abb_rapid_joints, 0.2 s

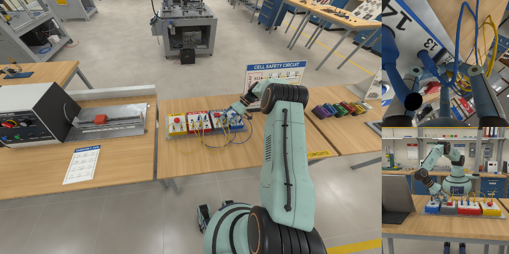R joints 23 59 61 32 85 -146, 521 -98 65, -22 63 -75, -25 70 67, 5, tips 0 -7 141, 11 4 143, -11 4 143. Torso joints 276. Base. Camera 44 200 716, 58 -8 -81, -14 -99 0
MoveAbsJ [22.8,59.4,61.2,32.3,84.9,-145.7], vmax, fine, tool0;
g_MoveTo 4.7;
Set_thumb [0.0,-7.3,141.2];
Set_index [11.4,3.8,142.7];
Set_middle [-11.0,4.2,143.0];
Set_torso [275.6];
Set_base [0.0,0.0,0.0];

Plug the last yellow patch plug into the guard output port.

MoveAbsJ [22.8,60.3,60.5,32.3,84.7,-145.7], vmax, fine, tool0;
g_MoveTo 0.0;
Set_thumb [0.0,-5.9,141.2];
Set_index [-4.2,-0.3,134.1];
Set_middle [3.6,0.0,134.4];
Set_base [0.0,-0.1,0.0];
